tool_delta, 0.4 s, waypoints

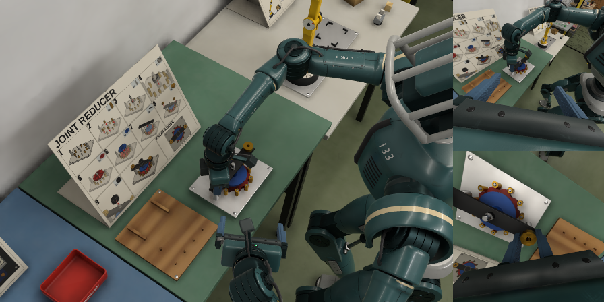R 29 1281 789, 0 100 1, 13 1 -99, 29. L 98 1042 542, 7 51 86, 99 3 -10, 110. Base. Camera 1363, 4 82 58, 100 -4 0

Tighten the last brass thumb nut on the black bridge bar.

R500500500500500607494
